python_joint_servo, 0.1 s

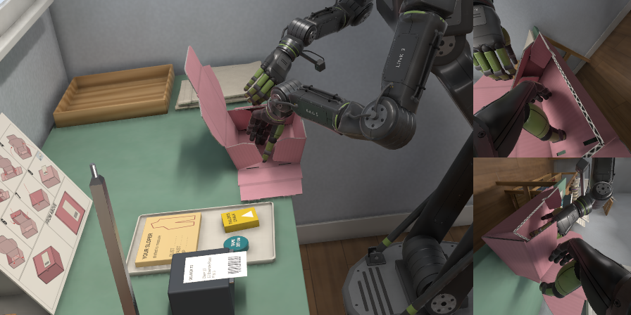R joints 14 44 -45 123 21 -38 -44, 440 -100 885, 79 -3 -61, 4 100 0, 48, tips 15 10 124, 20 71 124, 4 76 125, -12 77 121, -27 79 109. L joints 27 32 -56 103 44 -48 -44, 433 40 796, 43 1 -90, -4 100 0, 80, tips 14 -1 125, 17 -96 125, 4 -95 125, -13 -96 121, -28 -96 107. Torso joints 470. Base. Camera 416 1632 1598, 5 -89 -46, -99 1 -14
right.servo_j([0.237, 0.760, -0.794, 2.139, 0.372, -0.664, -0.761])
right.gripper.move(0.048)
right.move_thumb(0.015, 0.010, 0.124)
right.move_index(0.020, 0.071, 0.124)
right.move_middle(0.004, 0.076, 0.125)
right.move_ring(-0.012, 0.077, 0.121)
right.move_little(-0.027, 0.079, 0.109)
left.servo_j([0.472, 0.555, -0.985, 1.793, 0.766, -0.836, -0.767])
left.gripper.move(0.080)
left.move_thumb(0.014, -0.001, 0.125)
left.move_index(0.017, -0.096, 0.125)
left.move_middle(0.004, -0.095, 0.125)
left.move_ring(-0.013, -0.096, 0.121)
left.move_little(-0.028, -0.096, 0.107)
torso.move(0.470)
base.move(0.000, 0.000, 0.000)

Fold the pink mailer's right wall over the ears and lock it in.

right.servo_j([0.235, 0.758, -0.798, 2.113, 0.364, -0.636, -0.770])
right.gripper.move(0.035)
right.move_thumb(0.016, 0.028, 0.122)
right.move_index(0.020, 0.066, 0.124)
right.move_middle(0.004, 0.071, 0.124)
right.move_ring(-0.012, 0.076, 0.121)
left.servo_j([0.471, 0.553, -0.996, 1.775, 0.770, -0.841, -0.778])
left.move_thumb(0.015, 0.000, 0.125)
left.move_index(0.021, -0.094, 0.126)
left.move_ring(-0.013, -0.097, 0.122)
